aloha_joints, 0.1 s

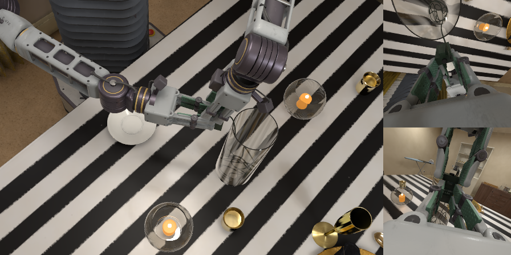R joints 67 -1 -75 60 -31 19 -86, 667 328 297, 24 97 -1, 97 -24 -1, 22. L joints -54 141 46 66 135 -86 87, 668 340 344, -7 -20 -98, 96 -29 -1, 33. Torso joints 324. Camera 1092 209 1162, -41 8 -91, 2 100 8
[-0.938, 2.457, 0.804, 1.158, 2.354, -1.504, 1.523, 0.29, 1.177, -0.017, -1.310, 1.042, -0.537, 0.331, -1.499, 0.19, 0.324]

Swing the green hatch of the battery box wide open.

[-0.938, 2.457, 0.804, 1.158, 2.356, -1.505, 1.522, 0.21, 1.180, -0.032, -1.310, 1.027, -0.538, 0.332, -1.499, 0.08, 0.324]
